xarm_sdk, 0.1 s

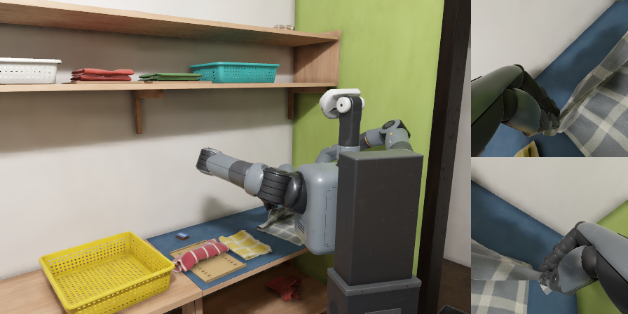R 674 -111 128, 9 1 -100, 97 23 9, 0, tips 16 37 124, 24 51 125, 6 50 125, -13 48 121. L 548 85 124, 8 3 -100, -95 -29 -8, 0, tips 15 -37 125, 24 -50 125, 6 -49 125, -13 -47 121. Base. Camera -868 504 663, 96 -17 -20, -18 -98 -2
right.set_servo_cartesian([673.5, -110.7, 128.2, 174.7, 0.5, 103.5])
right.set_gripper_position(0)
right.move_thumb(15.8, 36.8, 123.7)
right.move_index(23.8, 50.5, 124.8)
right.move_middle(5.6, 50.2, 124.7)
right.move_ring(-12.6, 47.8, 121.1)
left.set_servo_cartesian([547.6, 84.5, 123.6, -175.2, 0.3, -73.0])
left.set_gripper_position(0)
left.move_thumb(15.2, -37.1, 124.5)
left.move_index(23.7, -49.7, 124.7)
left.move_middle(5.6, -48.7, 124.6)
left.move_ring(-12.6, -47.5, 120.9)
base.move(0.0, 0.0, 0.0)

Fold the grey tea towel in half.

right.set_servo_cartesian([660.4, -121.1, 121.6, 175.0, 0.4, 104.0])
right.move_thumb(19.1, 56.4, 116.6)
right.move_index(22.7, 37.1, 119.3)
right.move_middle(5.6, 44.7, 121.9)
right.move_ring(-13.1, 48.5, 121.1)
left.set_servo_cartesian([532.0, 72.3, 117.4, -175.3, 0.5, -72.4])
left.set_gripper_position(1)
left.move_thumb(19.4, -58.9, 116.5)
left.move_index(22.8, -36.9, 119.4)
left.move_middle(5.6, -42.6, 121.8)
left.move_ring(-12.2, -47.1, 120.7)
base.move(0.1, 0.0, 0.0)
